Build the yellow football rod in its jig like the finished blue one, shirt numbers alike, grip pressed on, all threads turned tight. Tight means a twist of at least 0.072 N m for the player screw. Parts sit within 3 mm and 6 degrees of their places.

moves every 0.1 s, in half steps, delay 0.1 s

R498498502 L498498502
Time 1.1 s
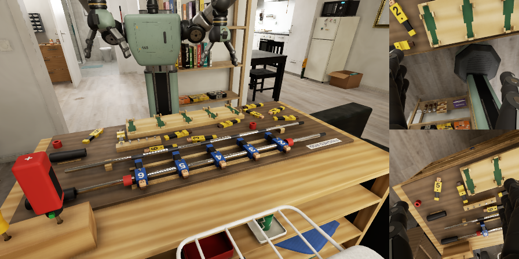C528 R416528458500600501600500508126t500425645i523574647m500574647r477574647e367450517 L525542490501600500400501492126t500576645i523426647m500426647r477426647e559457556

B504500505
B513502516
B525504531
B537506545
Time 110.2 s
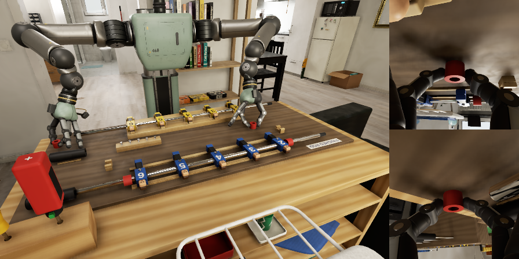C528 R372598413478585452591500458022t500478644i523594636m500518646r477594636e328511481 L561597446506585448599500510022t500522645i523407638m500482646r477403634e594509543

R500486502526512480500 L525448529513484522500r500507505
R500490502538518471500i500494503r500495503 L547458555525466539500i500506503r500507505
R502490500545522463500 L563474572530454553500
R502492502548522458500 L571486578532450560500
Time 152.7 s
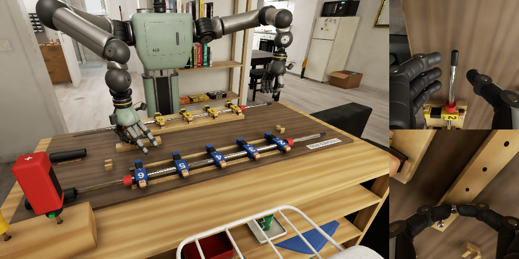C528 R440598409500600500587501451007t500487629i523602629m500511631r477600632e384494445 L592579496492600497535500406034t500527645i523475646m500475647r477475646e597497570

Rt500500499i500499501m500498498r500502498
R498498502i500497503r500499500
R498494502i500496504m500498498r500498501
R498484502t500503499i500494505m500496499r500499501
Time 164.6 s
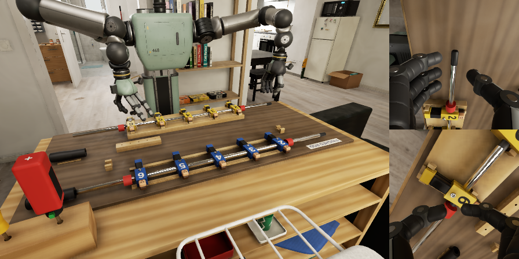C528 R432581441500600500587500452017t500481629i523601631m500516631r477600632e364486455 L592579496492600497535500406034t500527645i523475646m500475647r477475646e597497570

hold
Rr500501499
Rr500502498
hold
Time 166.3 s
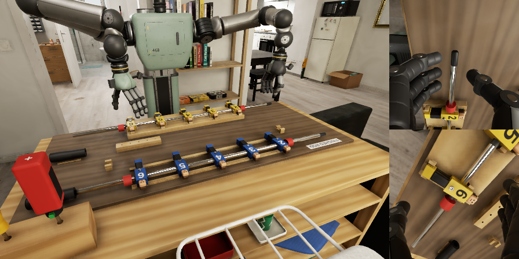C528 R432577439504600500586496449125t500429645i523571647m500571647r477571647e361485457 L593579496492600497535500406034t500527645i523475646m500475647r477475646e597497569

R478484396506536437500t500509500i500490500m500490500r500490500
R478484384507546431500t500507500i500490500m500489500r500490500
R480484384507552433500t500506500i500489500m500489500r500489500
R482484385510556434500t500505500i500489500m500489500r500489500
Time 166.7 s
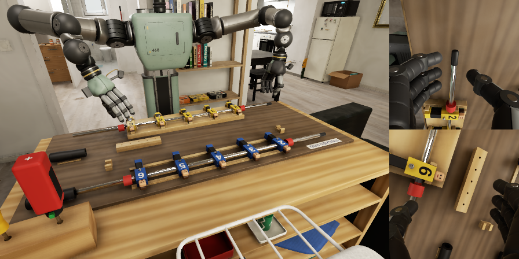C528 R430574419545589498562467429102t500440645i523558647m500559647r477559647e340500467 L592578496492600497535500406034t500527645i523475646m500475647r477475646e597497570

R484484387510560434500t500506500i500489500m500489500r500489500e466546532
R487484390510562436500t500507500i500496500m500496500r500496500e481536523
R487484390511566438500t500508500i500496500m500496500r500496500
R490484394509566441500t500509500m500497500r500497500
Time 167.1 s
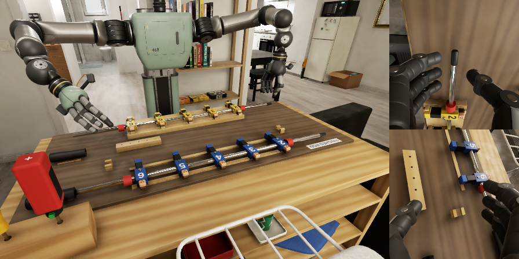C528 R428571393576560477506457410084t500446646i523546647m500547647r477547647e333510474 L592578496492600497535500406034t500527645i523475646m500475647r477475646e597496569

R493482395508568443500t500499500i500497500
R497482396506570445500t500498500i500499500m500499500r500500499
R500482400504568446500t500501500m500499500r500499500
R500486418502558454500t500501500m500500499
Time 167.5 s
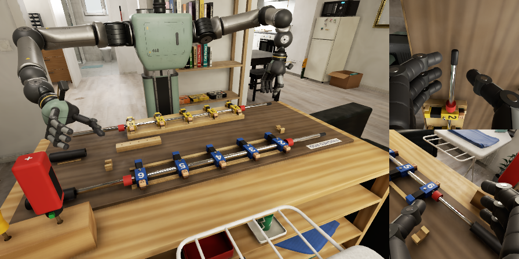C528 R425567368574531440447473420078t500449646i523544647m500545647r477545647e334517473 L592578496492600497535500406034t500527645i523475646m500475647r477475646e597497569

R503490440501544467500t500505500i500498500m500498500r500498500
R506488445500540473500t500502499i500499500m500499500r500499500e535544472
R506490443499536476500i500500499e537562475
R499496441500530482500t500503500i500499500m500498500r500498500e540562477
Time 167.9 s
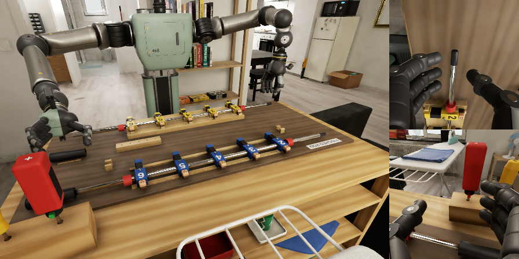C528 R424564351554514417417492445074t500452645i523543647m500544647r477544647e341524466 L592578496492600497535500406034t500527645i523475646m500475647r477475646e597497569

R498500445499520488500t500502500i500501500m500501500r500501500e540548477
R500506463m500501500r500501500e531532483
R501512485r500501500e519522492
R500506498e509510496
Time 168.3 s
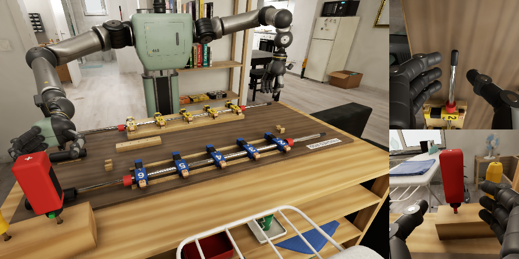C528 R424564339542510410409500458072t500454645i523544647m500543647r477544647e348534462 L592579496492600497535500406034t500527645i523475646m500475647r477475646e597497570

hold
R500496502500500498500
hold
hold
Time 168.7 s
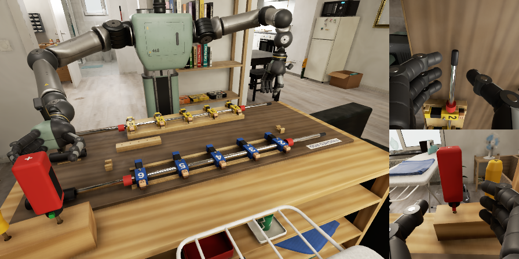C528 R423565339542509410409500458072t500454645i523544647m500544647r477544647e348535462 L592578496492600497535500406034t500527645i523475646m500475647r477475646e597497570

hold
R507498494498500500500i500499500m500499500r500499500
R515498484t500504500i500495500m500495500r500496500
R520500471t500505500r500495500e537524481
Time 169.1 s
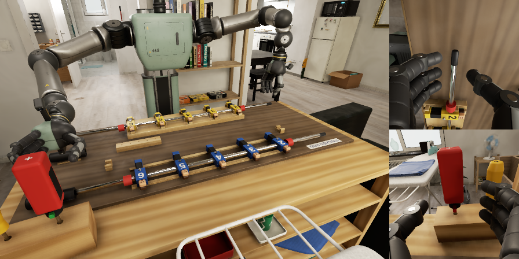C528 R425565338542509410409500458072t500454645i523544647m500544647r477544647e349535461 L592578496492600497535500406034t500527645i523475646m500475647r477475646e597497570

R519500459i500495500m500495500r500495500e545530480
R521506456t500505500i500495500m500495500r500495500e552532478
R521504456t500505500i500495500m500495500r500495500e556528477
R518504463t500505500i500495500m500495500r500495500e553524480
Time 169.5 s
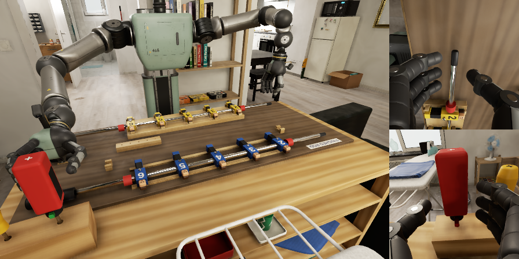C528 R430566329542508410409500458060t500459645i523537647m500537647r477538647e358541457 L592578496492600497535500406034t500527645i523475646m500475647r477475646e597497570

R513502468t500505500i500495500m500495500r500495500e547522483
R508500480t500505500i500495500m500495500r500495500e535516490
R504498491t500505500i500495500m500495500r500495500e523512495
R502498498t500505500i500495500m500495500r500495500
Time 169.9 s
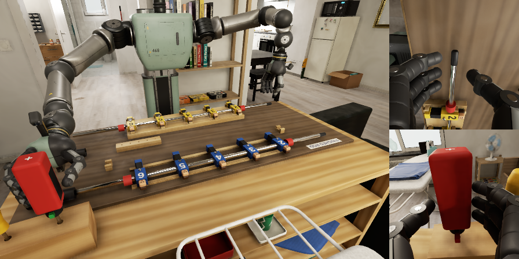C528 R432566322542508410409500458049t500465645i523532647m500532647r477532647e367545454 L592578496492600497535500406034t500527645i523475646m500475647r477475646e597497570

Rt500505500i500495500m500495500r500495500
Rt500505500i500495500m500495500r500494500
Rt500506500i500495500m500495500r500494500
Rt500501500i500495500m500499500r500499500
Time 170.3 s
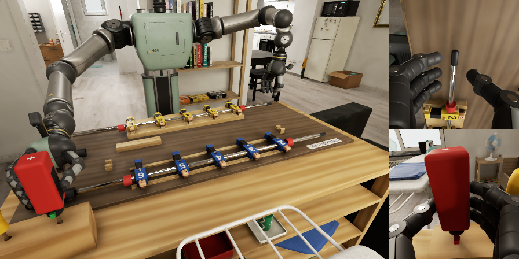C528 R433567322542508410409500458039t500469645i523526647m500526647r477527647e368546454 L592579496492600497535500406034t500527645i523475646m500475647r477475646e597497570

Rt500508498i500496499m500496499r500496499
Rt500525491i500488496m500487496r500487496
Rt500539482i500481493m500479493r500479493
Rt500541478i500478492m500477492r500476491
Rt500541479i500477492m500476492
Rt500540479r500475491
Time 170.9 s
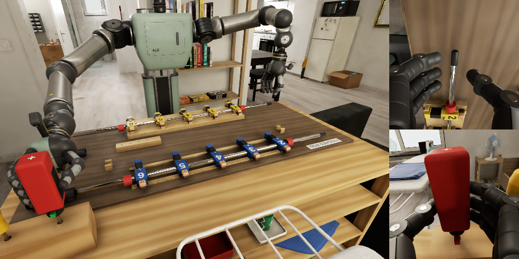C528 R433567322542508410409500458035t500472644i523525646m500525646r477526647e368546454 L592579496492600497535500406034t500527645i523475646m500475647r477475646e597497570

hold
hold
hold
R497496503
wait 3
R498470502e498500502
R498440502e494498501
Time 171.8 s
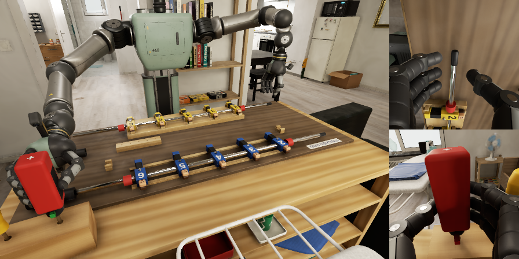C528 R433566322542509410409500458035t500472644i523525646m500525646r477526647e368546454 L592579496492600497535500406034t500527645i523475646m500475647r477475646e597497570

R499404504500502500500e494496501
R499388513500498500500e491498504
R496416554500484500500e456498522
R492462600500472500500e418494545
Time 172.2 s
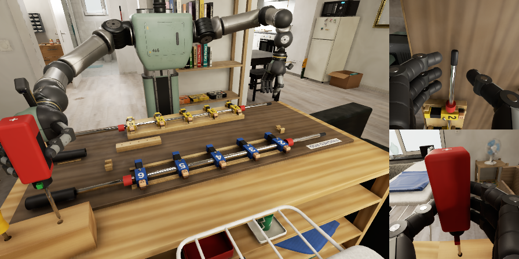C528 R433546324543508410410500457035t500472644i523525646m500525646r477526647e365545455 L592579496492600497535500406034t500527645i523475646m500475647r477475646e597497570

R491490623500466500500e405484559
R492496629498464500500e408476564
R494500627498464500500e420470561
R496500628500462500500e426462562
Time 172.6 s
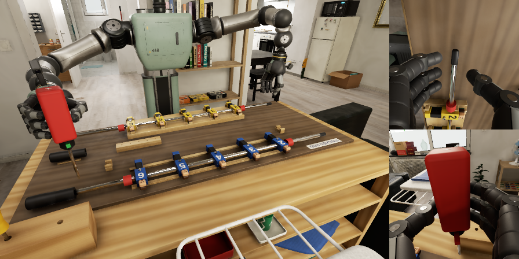C528 R431545350563509423423499436035t500472644i523525646m500525646r477526647e345542467 L592578496492600497535500406034t500527645i523475646m500475647r477475646e597497570

R496500628500462498500e435452558
R496500628500464498500
R496502628500464500500
R496500628500462500500
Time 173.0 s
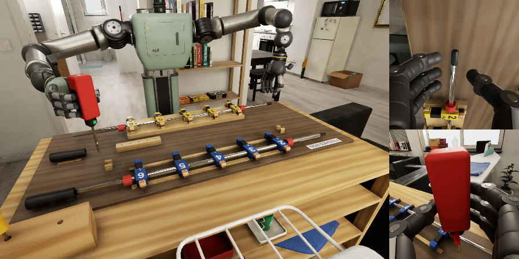C528 R431545378581509442442499418035t500472644i523525646m500525646r477526647e330531481 L592578496492600497535500406034t500527645i523475646m500475647r477475646e597497570

R496500626500462500500
R496502626500464498500
R494502628500464498500
R494502628500462500500
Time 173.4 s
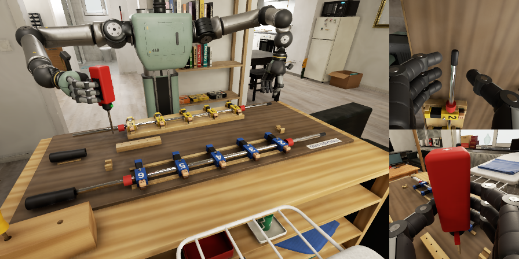C528 R430546405593509466466499406035t500472644i523525646m500525646r477526647e322515491 L592578496492600497535500406034t500527645i523475646m500475647r477475646e597497569

R496500626500462500500e492450528
R496502620500466500500e495460524
R494504602500470498500e498470517
R496508583502476500500e499480513
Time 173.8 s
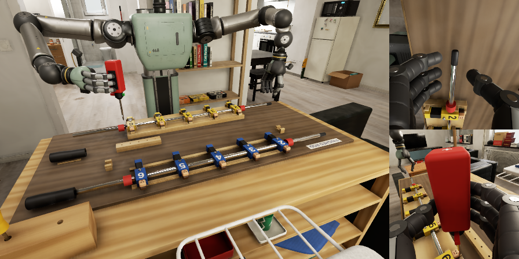C528 R430546431599509490490499400035t500472644i523525646m500525646r477526647e320502498 L592578496492600497535500406034t500527645i523475646m500475647r477475646e597497569

R496514556502484500500e499492506
R496516530
hold
R499502504500498500500
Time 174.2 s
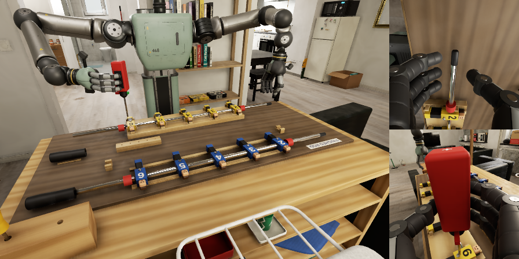C528 R429549442600509499500500400035t500472644i523525646m500525646r477526647e320499500 L592579496492600497535500406034t500527645i523475646m500475647r477475646e597497569

hold
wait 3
R500498502
R500500502
hold
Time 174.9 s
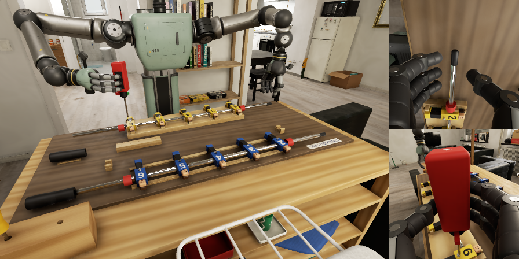C528 R429550442600509500500500400035t500472644i523525646m500525646r477526647e320499500 L592578496492600497535500406034t500527645i523475646m500475647r477475646e597497569

hold
hold
R505500503502500500500
R511504504t500539480i500476491m500476491
R509506502502500500500
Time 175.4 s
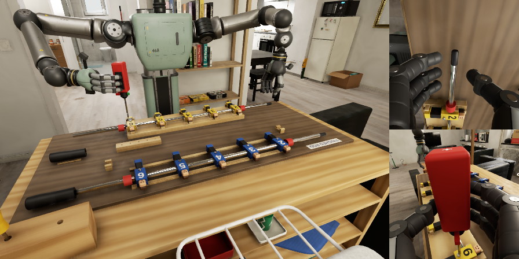C528 R430550442600509500500500400035t500472644i523525646m500525646r477526647e320500499 L592578496492600497535500406034t500527645i523475646m500475647r477475646e597497569

R502508502
R498508502
R498508502
hold
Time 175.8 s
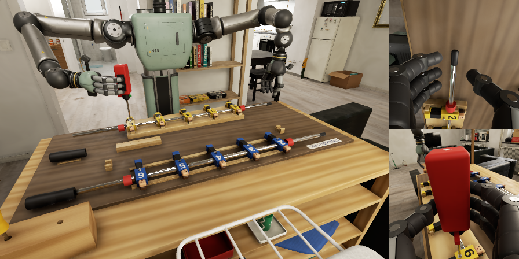C528 R431552442600509500500501400035t500472644i523525646m500525646r477526647e320502498 L592579496492600497535500406034t500527645i523475646m500475647r477475646e597497569

hold
hold
R498500502
R498506502
R498510502500502500500
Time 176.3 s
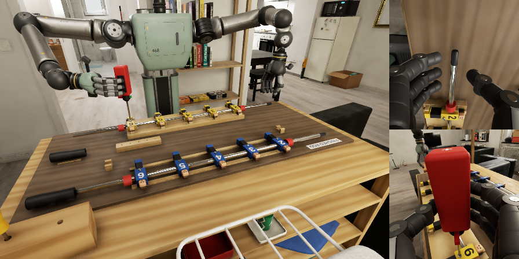C528 R431553442600509500500501400035t500472644i523525646m500525646r477526647e320503498 L592578496492600497535500406034t500527645i523475646m500475647r477475646e597497569

R498514502
R498514502
R498514500502504502500
hold
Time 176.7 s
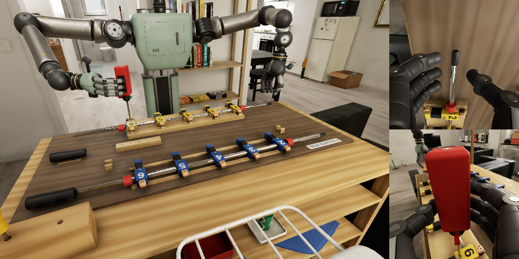C528 R431553442600508500500500400035t500472644i523525646m500525646r477526647e320503498 L592578496492600497535500406034t500527645i523475646m500475647r477475646e597497569

hold
R496514501502502502500
hold
R497512503500504502500
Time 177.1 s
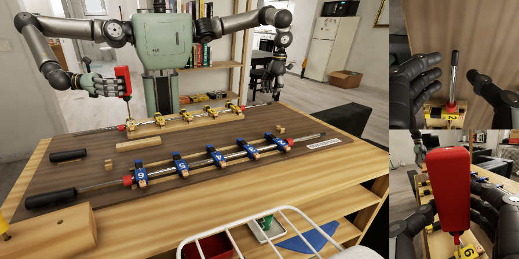C528 R431553442600508498498501400035t500472644i523525646m500525646r477525646e320503498 L592579496492600497535500406034t500527645i523475646m500475647r477475646e597497569

hold
hold
R498514500502502502500
hold
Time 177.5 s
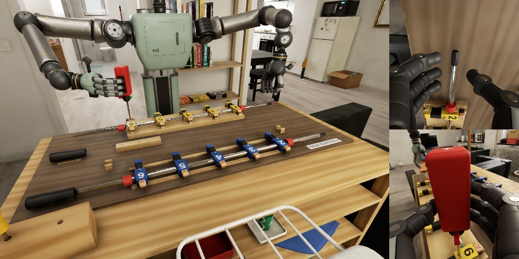C528 R431554442600508497497500400035t500472644i523525646m500525646r477525646e320502498 L592579496492600497535500406034t500527645i523475646m500475647r477475646e597497569

R497512503502504502500
hold
R497514503
R498514500500502500500
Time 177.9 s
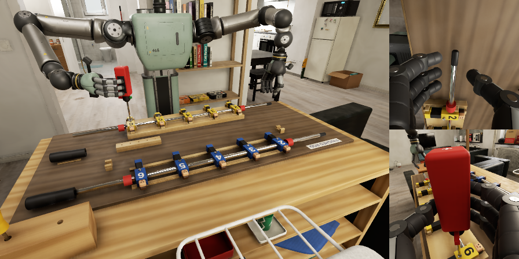C528 R431554442600509495495501400035t500472644i523525646m500525646r477526646e320501499 L592579496492600497535500406034t500527645i523475646m500475647r477475646e597497569

hold
R497512503502504502500
hold
hold
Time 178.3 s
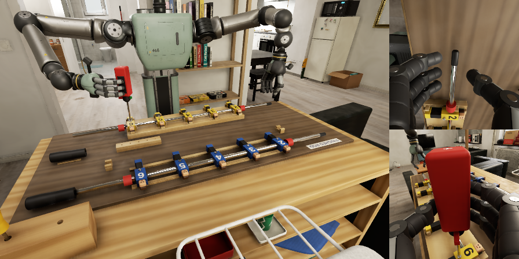C528 R431554442599508494494500400035t500472644i523525646m500525646r477525646e320501499 L592578496492600497535500406034t500527645i523475646m500475647r477475646e597497569

R498514502502502502500
hold
R497512503502502502500
R497514503502504502500
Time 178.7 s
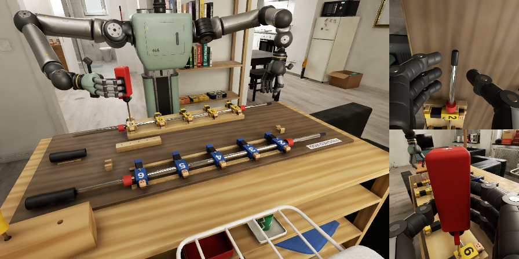C528 R431554442599508493493501400035t500472644i523525646m500525646r477526646e320501499 L592578496492600497535500406034t500527645i523475646m500475647r477475646e597497569

hold
hold
R498498500500500500500
Rt500538482i500475490
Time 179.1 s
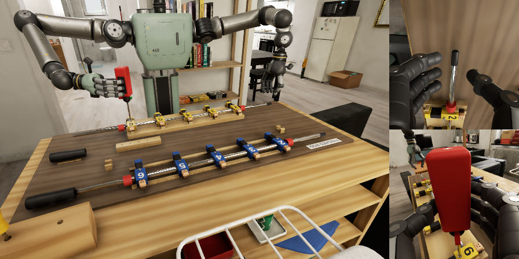C528 R431554442599508492492501400035t500473644i523525647m500526647r477526647e320501499 L592578496492600497535500406034t500527645i523475646m500475647r477475646e597497569

hold
Rt500536483m500474490r500473490
hold
R500500500500496500500
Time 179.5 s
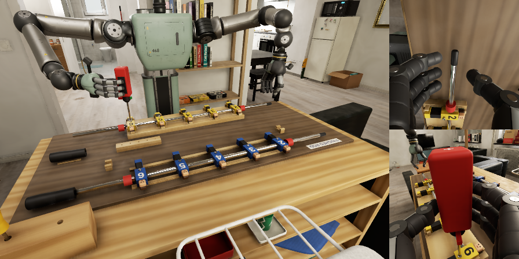C528 R431554442599508494494501400035t500474643i523526647m500527647r477527647e320501499 L592578496492600497535500406034t500527645i523475646m500475647r477475646e597497569

R500500498500478500500
R499498496500470498500
R499492496500478498500
R502486498498486500500
